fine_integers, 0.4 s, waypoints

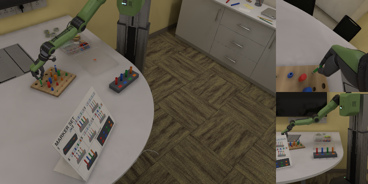R 656 -443 97, 0 0 -100, 78 -63 0, 0, tips 15 34 124, 16 55 126, 7 43 69, -10 40 61. Base. Camera 1711 431 1247, -70 -13 -70, -26 96 8
65610,-44273,9710,-28354,-13524,7,40,1507,3394,12405,1597,5522,12619,662,4346,6886,-999,4004,6060,0,0,0

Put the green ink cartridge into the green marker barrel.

62732,-38745,15604,-28274,-13761,-6,42,1605,4700,12057,1832,3967,12044,662,4348,6502,-998,4104,5696,20,0,-4
